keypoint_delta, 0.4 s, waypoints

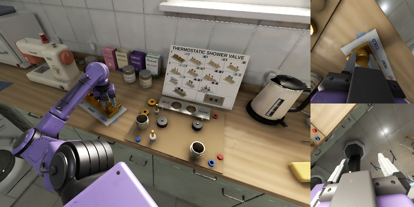R 382 336 -48, 0 100 0, 68 0 -73, 94. L -242 533 503, 0 100 0, -97 0 -24, 37. Base. Head 47 46. Camera 604, 0 72 70, 100 0 0

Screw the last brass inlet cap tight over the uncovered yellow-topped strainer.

R500500500 L499500500518500541482500459 B500500500
